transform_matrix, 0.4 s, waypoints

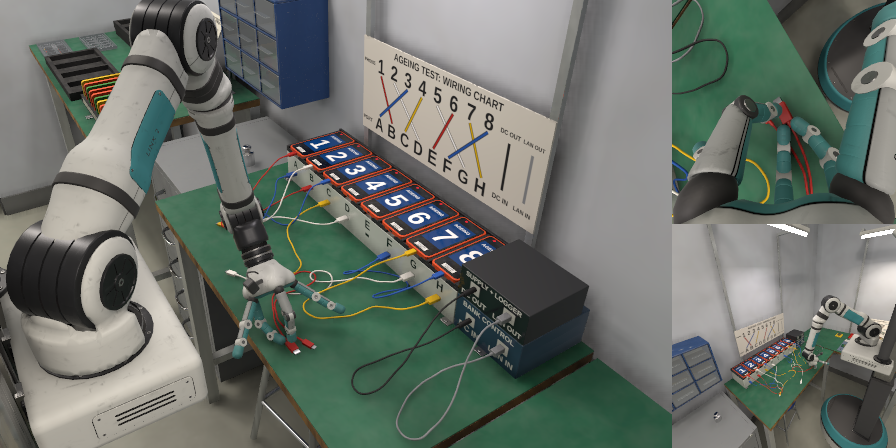R 390 127 21, 1 -64 -77, -2 77 -64, 18, tips 0 -17 146, 111 -36 130, 10 13 146, -10 13 145, -108 -35 133. Base. Camera 34 -646 861, 43 71 -57, 85 -52 -1
matrix: -1.000 -0.018 0.014 0.390 -0.022 0.768 -0.640 0.127 0.001 -0.641 -0.768 0.021; gripper: 0.018; thumb: 0.000 -0.017 0.146; index: 0.111 -0.036 0.130; middle: 0.010 0.013 0.146; ring: -0.010 0.013 0.145; little: -0.108 -0.035 0.133
base: 0.000 0.000 0.000

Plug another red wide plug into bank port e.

matrix: -1.000 -0.019 0.012 0.390 -0.023 0.765 -0.643 0.128 0.003 -0.643 -0.765 0.016; gripper: 0.010; thumb: 0.000 -0.013 0.143; index: 0.101 -0.033 0.139; middle: 0.008 0.010 0.144; ring: -0.008 0.011 0.144; little: -0.100 -0.032 0.140
